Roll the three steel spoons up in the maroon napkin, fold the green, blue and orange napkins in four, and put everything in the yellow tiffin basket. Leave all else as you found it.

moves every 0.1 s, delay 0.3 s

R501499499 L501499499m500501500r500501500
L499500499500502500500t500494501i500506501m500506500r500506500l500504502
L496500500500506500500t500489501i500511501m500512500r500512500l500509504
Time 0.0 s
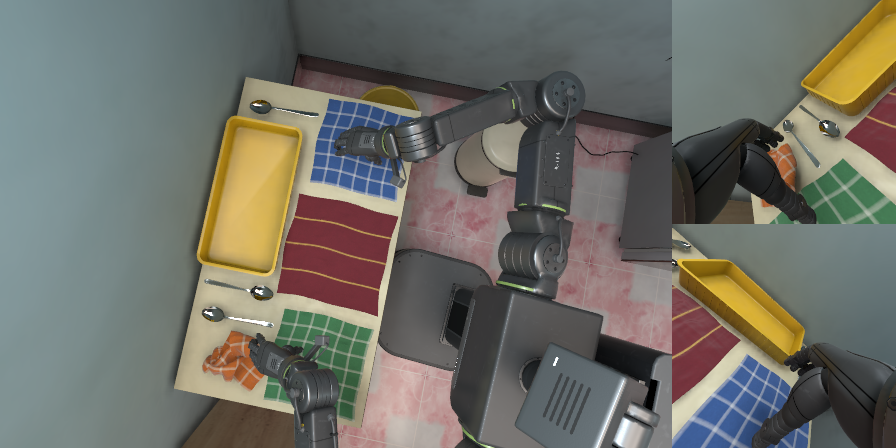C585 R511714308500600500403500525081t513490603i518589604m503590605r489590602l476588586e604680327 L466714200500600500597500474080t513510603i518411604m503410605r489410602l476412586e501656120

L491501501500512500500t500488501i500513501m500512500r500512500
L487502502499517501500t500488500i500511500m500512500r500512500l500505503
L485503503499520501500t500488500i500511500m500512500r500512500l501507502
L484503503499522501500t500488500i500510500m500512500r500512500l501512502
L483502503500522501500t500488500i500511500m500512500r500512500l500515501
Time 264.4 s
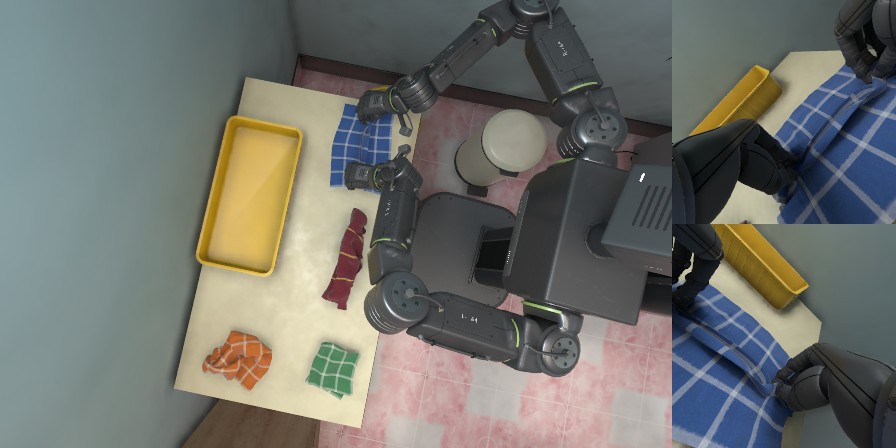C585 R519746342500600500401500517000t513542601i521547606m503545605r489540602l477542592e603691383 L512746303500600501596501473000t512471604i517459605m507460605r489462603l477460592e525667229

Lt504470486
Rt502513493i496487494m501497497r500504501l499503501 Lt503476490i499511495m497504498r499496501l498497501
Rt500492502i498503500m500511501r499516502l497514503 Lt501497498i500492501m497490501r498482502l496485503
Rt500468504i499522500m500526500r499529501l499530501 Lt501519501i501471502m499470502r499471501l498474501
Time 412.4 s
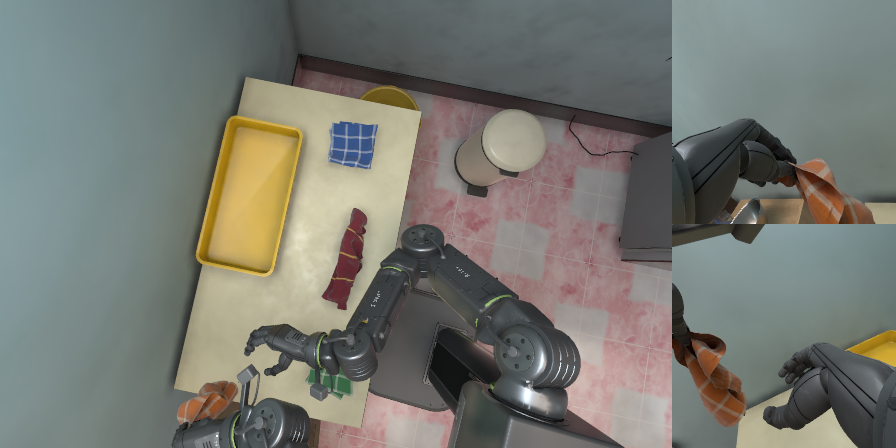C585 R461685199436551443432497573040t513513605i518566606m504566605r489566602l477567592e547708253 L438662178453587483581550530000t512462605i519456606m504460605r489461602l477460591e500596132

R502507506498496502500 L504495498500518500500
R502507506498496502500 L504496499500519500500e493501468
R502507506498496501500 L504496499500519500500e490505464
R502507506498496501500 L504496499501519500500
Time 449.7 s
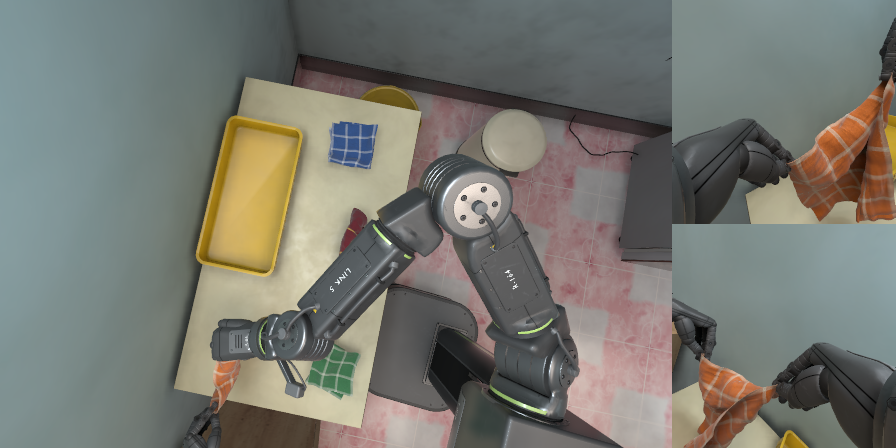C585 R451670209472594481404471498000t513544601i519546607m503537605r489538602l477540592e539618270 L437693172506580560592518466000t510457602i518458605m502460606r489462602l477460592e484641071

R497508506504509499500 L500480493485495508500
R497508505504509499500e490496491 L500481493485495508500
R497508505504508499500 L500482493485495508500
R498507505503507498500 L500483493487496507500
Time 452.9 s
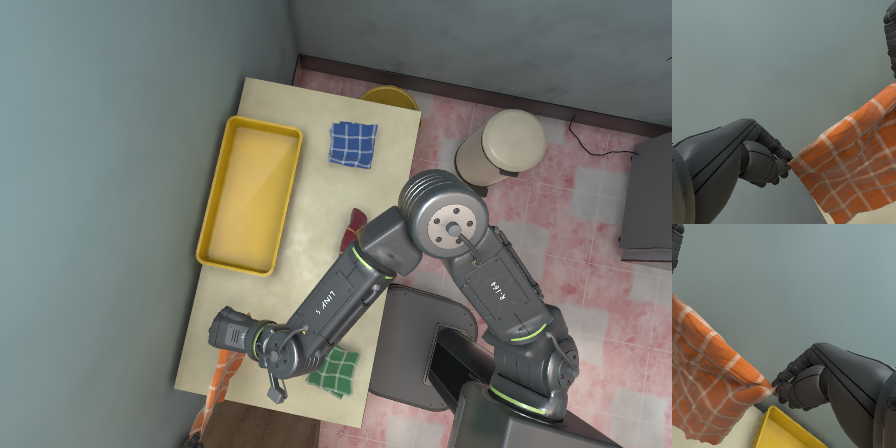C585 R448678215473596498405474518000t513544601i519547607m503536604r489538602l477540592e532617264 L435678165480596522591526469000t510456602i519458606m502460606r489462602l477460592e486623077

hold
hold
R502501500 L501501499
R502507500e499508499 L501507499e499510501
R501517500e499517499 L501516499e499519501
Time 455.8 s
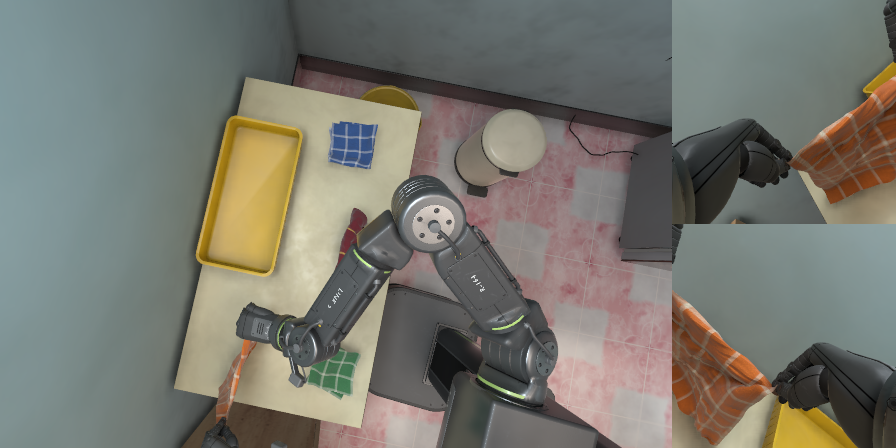C585 R454699214474596499405474518000t514544601i519547607m503536604r489538602l477540592e532635266 L441699163479596518591526469000t511455601i519458606m502461606r489462602l477460592e485640076

R516513497 L516513494499500497500e500502498
R516513498500500497500 L516512495499500497500
R516513498500500497500 L516512495499500497500
R516513498500500496500 L515513495499500497500
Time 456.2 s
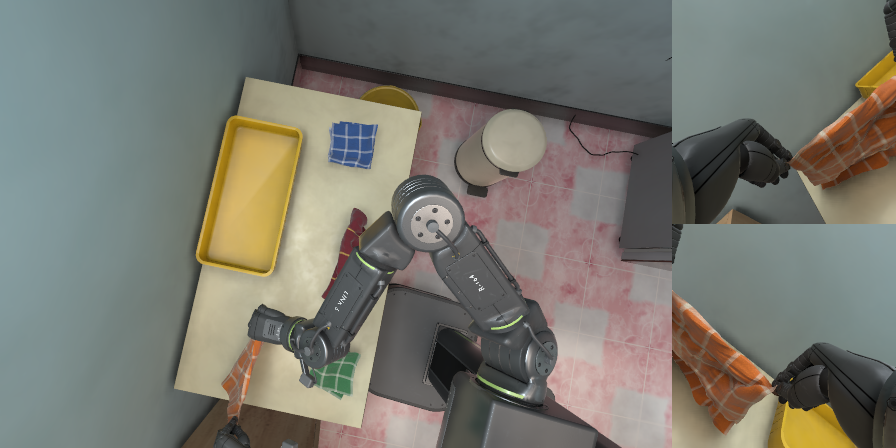C585 R460704212476597499405476518000t514544601i519547607m503536604r489538602l477540592e532636266 L446704161481597517592524468000t511455601i519458606m502461606r489462602l477460592e485643075

R516513497500500496500 L515513494499500497500
R516513497500501496500 L515513495499500496500
R516513497500501496500 L515512495499500496500
R516513497499500496500 L515512495498500496500
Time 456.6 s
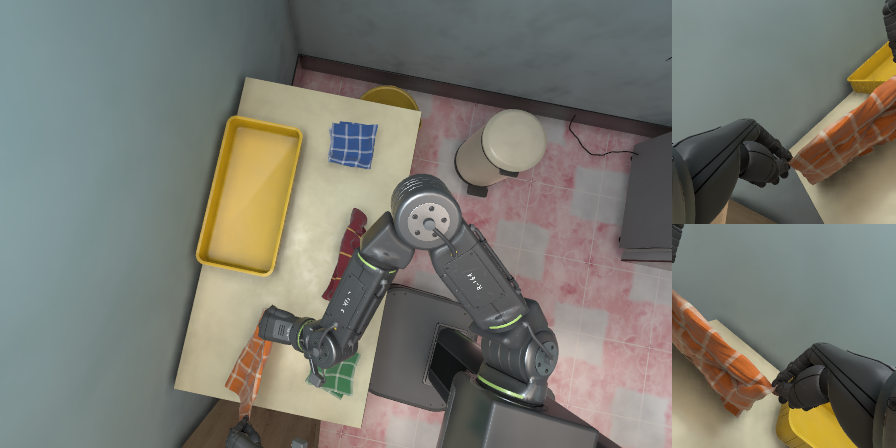C585 R464708211479598498404480518000t514544601i519547607m503536604r489538602l477540592e531637267 L451708160484597516593521468000t511455601i519458606m502461606r489462602l477460592e485644074

R516513497499500495500 L515512495498500496500
R516512498499500495500 L515512495498500495500
R516513497500500495500 L516512495498500495500
R516513497500500495500 L516512495498500495500e499502501
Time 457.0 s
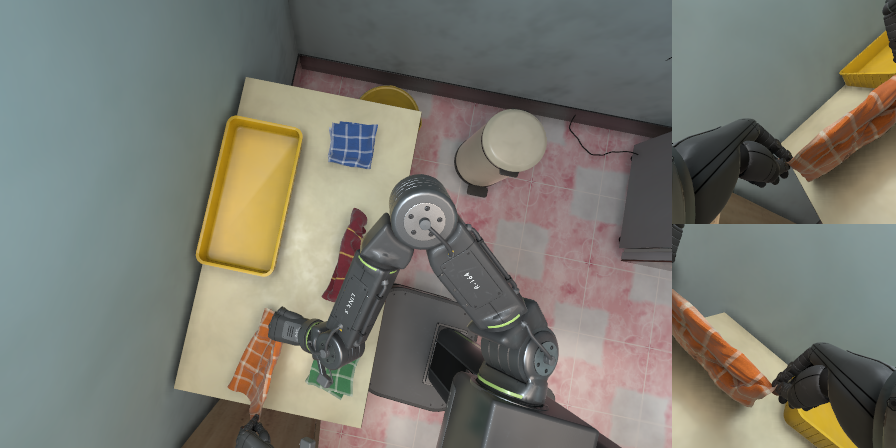C585 R469712210483599498403484519000t514544601i519547607m503536604r489538602l477540592e531639267 L456712159488598515593516468000t511455601i519458606m502461606r489462602l477460592e485645074

R516513497500500494500 L516512494498500495500e500501501
R516512497499500494500e498501499 L515512495499500495500
R515511498499500495500 L514511495499500495500
R513509498499500496500 L512509496499500496500
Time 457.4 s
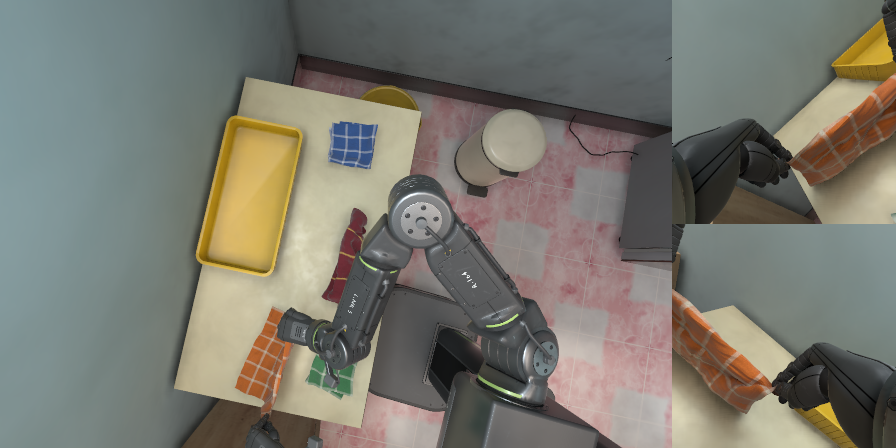C585 R474716209488599497402489519000t514544601i519547607m503536604r489538602l477540592e530641268 L461716158493599513594511467000t511455601i519458606m502461606r489462602l477460592e484647074

R510508499500501496500 L510507496499500497500
R508506499 L507505497499500498500
L505503498
R504501500500500499500
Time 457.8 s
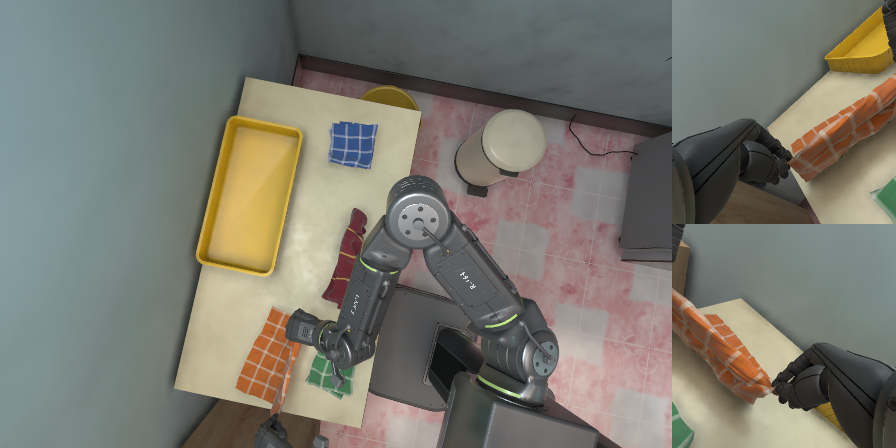C585 R478720208494600496402494519000t514544601i519547607m503536604r489538602l477540592e530641267 L465720157498599511594505467000t511455601i519458606m502461606r489462602l477460592e484647074

hold
R502500501
hold
hold
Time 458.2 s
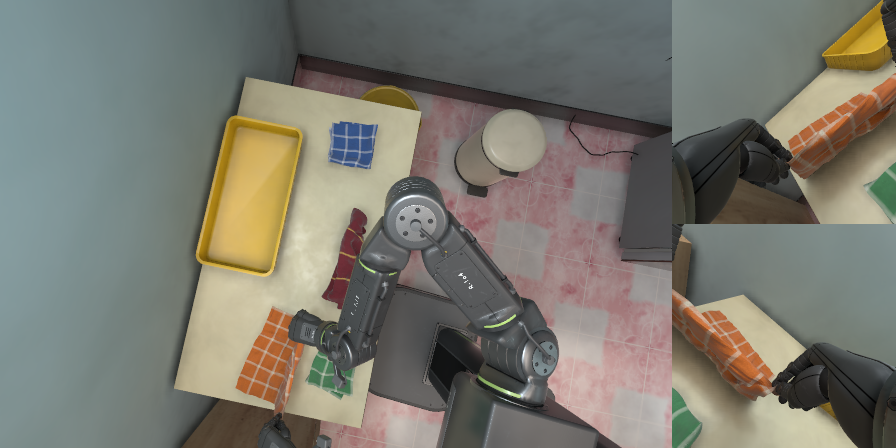C585 R480721207496600496402496519000t514544601i519547607m503536604r489538602l477540592e529642267 L467721156500599511594504467000t511455601i519458606m502461606r489462602l477460592e484648074

R501500500500501499500 L498500498499500499500
R502501498500503497500 L495500499499501498500
R502503495500506494500 L491501499498503497500
R501505494500508491500 L488502499497505496500
R498507494500508490500 L485503499497505495500e500502500
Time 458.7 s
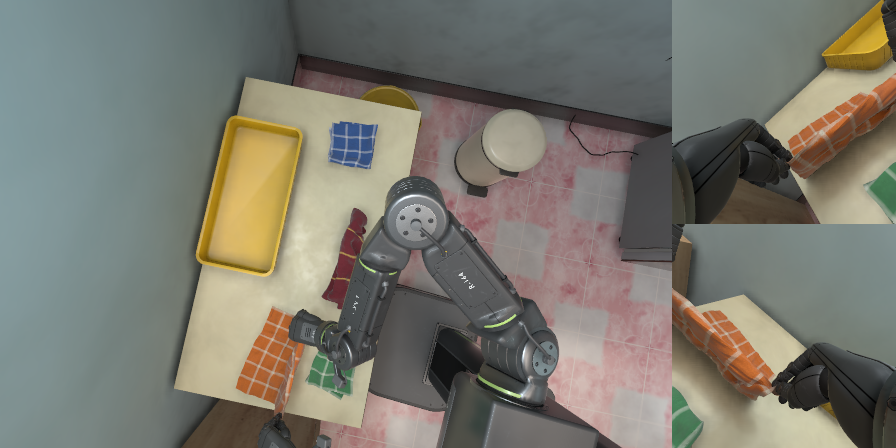C585 R480721207496600495402497519000t514544601i519547607m503536604r489538602l477540592e529642267 L467721156500599511594504467000t511455601i519458606m502461606r489462602l477460592e484648074

R495509498499506491500 L485503499497505494500e500505498
R493510501498503492500 L485505500497504494500
R491510503498501493500 L486507502497503494500
R491510504498501493500e495503496 L487509503496502494500
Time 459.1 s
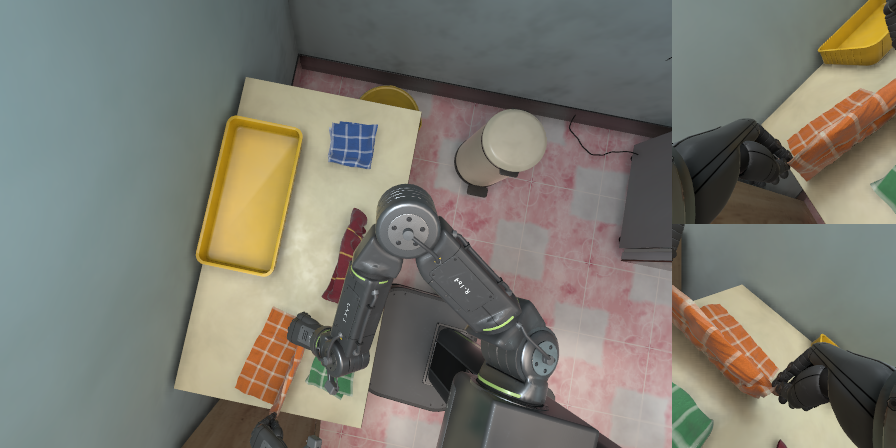C585 R480723205505600495404506527000t514544601i519547607m503536604r489538602l477540592e526642264 L463722156505600507593498463000t511455601i519458606m502461606r489462602l477460592e484647074

R490510505498500493500e495503496 L487510503497501493500
R490510505499500494500e495503496 L488510503497500493500
R489510505499500494500e495505497 L488510503497500493500
R490509505499500494500e495506497 L488510503497500494500
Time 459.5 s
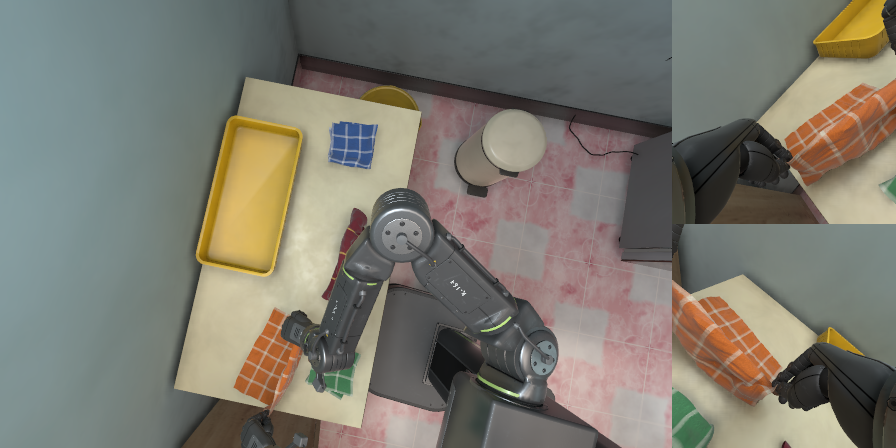C585 R477726206513599492405514529000t514544601i519547607m503536604r489538602l477540592e524643263 L458725157513599503591490460000t511455601i519458606m502461606r489462602l477460592e483649076

R490509506498500494500e495506497 L488510504497500494500
R490509506498500495500 L487510504498500494500
R489509506499500495500 L487509504498500495500
R489509505499500495500 L487509504498500495500
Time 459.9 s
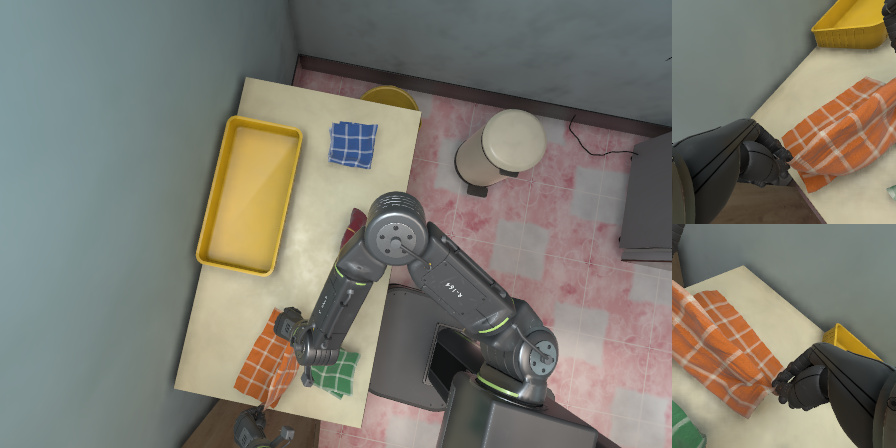C585 R474729207519598491406521528000t514544601i519547607m503536604r489538602l477540592e522644261 L455728158520598500590482460000t511455601i519458606m502461606r489462602l477460592e481649080

R489509505499500494500 L487509504497500495500
R489509505499500494500 L487509504497500494500
R489509506499500495500 L487509504497500494500
R489509506498500495500 L487509504498500494500
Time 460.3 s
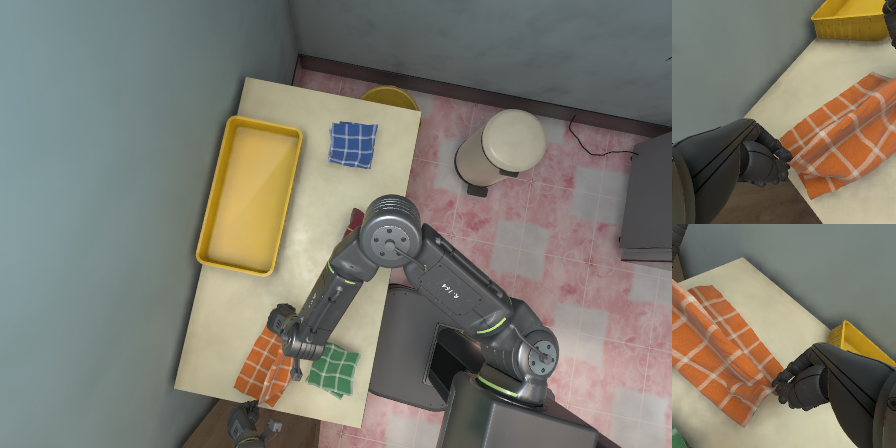C585 R470732208525596489408528528000t514544601i519547607m503536604r489538602l477540592e521646260 L451731159527596497588474461000t511455601i519458606m502461606r489462602l477460592e479650085

R490509505498500495500 L487509504498500495500
R489509505498500494500 L487509504498499495500
R490509505499500494500 L487509504497499495500
R490509505499500494500 L487509503497500495500
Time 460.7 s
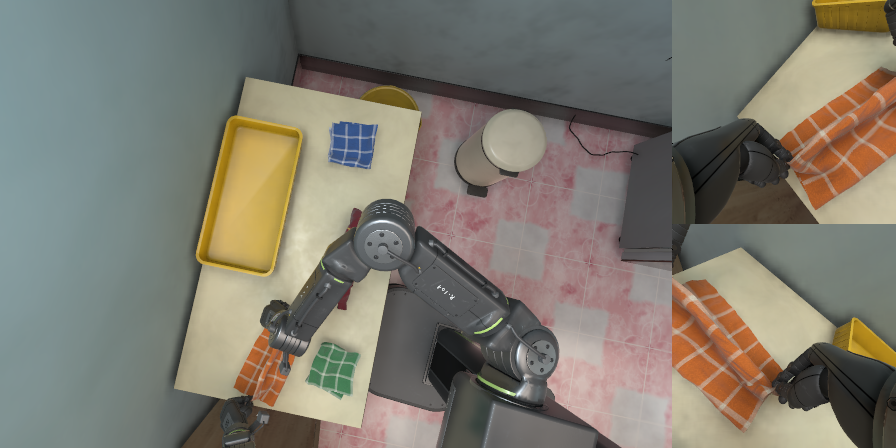C585 R466735209531594487410534527000t514544601i519547607m503536604r489538602l477540592e519649259 L446735161533594494586467461000t511455601i519458606m502461606r489462602l477460592e477652089

R490509505499500495500 L487510503497500494500
R490510506499500495500 L487510503498500494500
R490510506499500495500 L487510504498500494500
R491509505499500495500 L488509503498500495500
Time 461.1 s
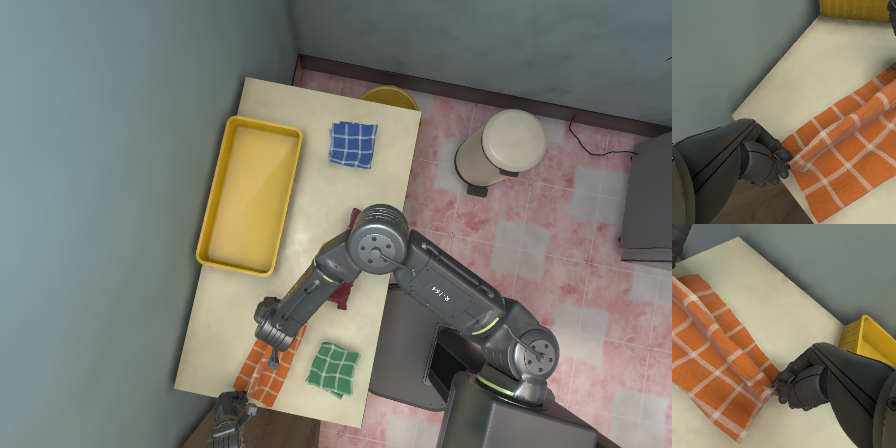C585 R463738211538591485412540527000t514544601i519547607m503536604r489538602l477540592e517652257 L442738162539592492584461463000t511455601i519458606m502461606r489462602l477460592e475656094

R491508504499500496500 L490508503498500496500
R493506504499500496500 L492507502498500497500
R495505504 L494505501
L496503500499500499500
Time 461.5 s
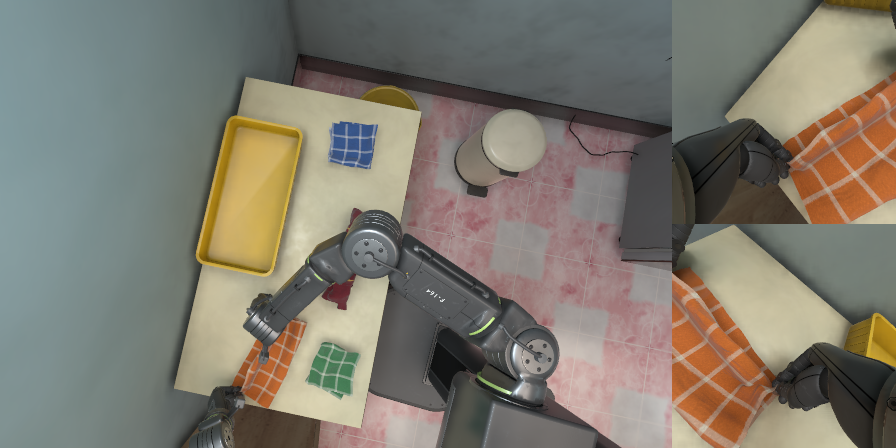C585 R459741212543589484415546526000t514544601i519547607m503536604r489538602l477540592e515656255 L438741164545589489581454464000t511455601i519458606m502461606r489462602l477460592e474660100

R499502502
R500500501
Re498500497
Le500499503
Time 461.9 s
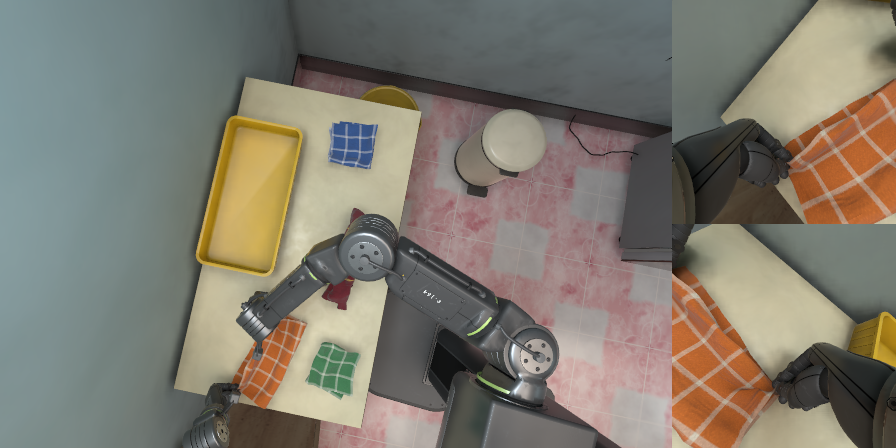C585 R457743213545587483416548526000t514544601i519547607m503536604r489538602l477540592e514659254 L437743165547587488580452464000t511455601i519458606m502461606r489462602l477460592e473663103

hold
hold
hold
R500500502500501500500 L497499500
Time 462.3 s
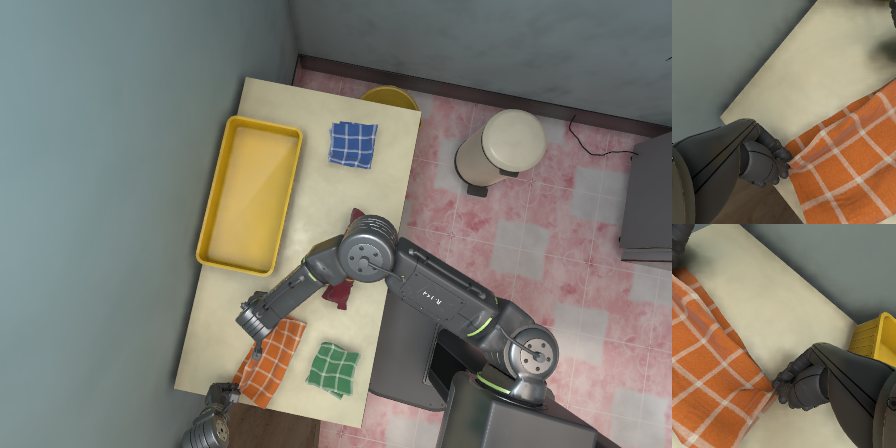C585 R457743213545588483416548525000t514544601i519547607m503536604r489538602l477540592e513659254 L437743165548587488580451464000t511455601i519458606m502461606r489462602l477460592e473663104

R498500503 L495499501500501500500
R497499504500502500500 L493499502
R496499504 L493500503500502500500
R496499504501502500500 L492500503500502500500
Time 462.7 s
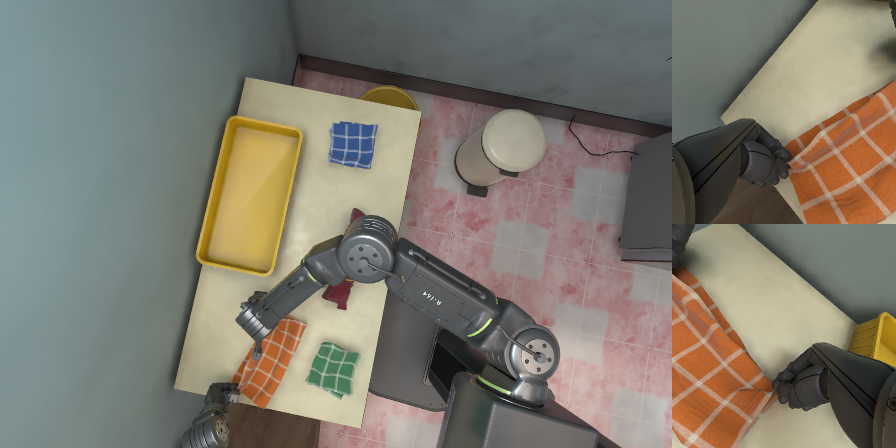C585 R457743213545588482416548526000t514544601i519547607m503536604r489538602l477540592e513658253 L436743165547587488580451464000t511455601i519458606m502461606r489462602l477460592e473663104

R496500504501502499500 L493500503500502500500
L495499501
hold
hold
